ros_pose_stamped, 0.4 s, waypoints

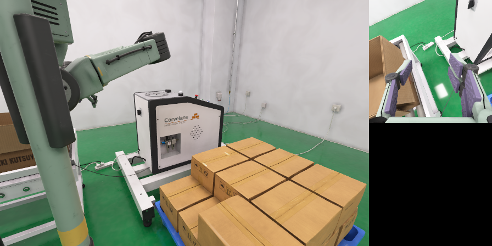R 664 314 314, 67 42 -62, 37 -91 -21, 66. Camera -87 -404 500, 92 23 -31, 24 -97 1
pose: {position: {x: 0.6643, y: 0.3141, z: 0.3142}, orientation: {x: -0.890, y: -0.128, z: -0.400, w: 0.176}}
gripper: {position: 0.0663}

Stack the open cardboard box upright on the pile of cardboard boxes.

pose: {position: {x: 0.6364, y: 0.4745, z: 0.3166}, orientation: {x: -0.828, y: -0.344, z: -0.408, w: 0.172}}
gripper: {position: 0.0655}
